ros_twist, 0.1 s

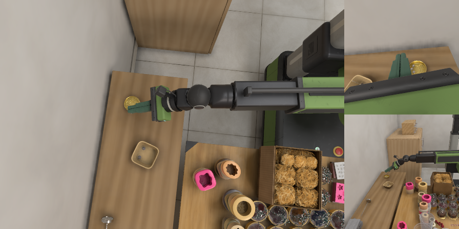R 166 -887 98, 15 -84 -52, -98 -17 0, 0. Camera 314 -737 964, -17 -1 -99, -11 99 1

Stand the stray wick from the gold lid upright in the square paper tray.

twist: {linear: {x: 0.187, y: 0.080, z: 0.005}, angular: {x: 0.02, y: 0.01, z: 0.39}}
gripper: {position: 0.000}
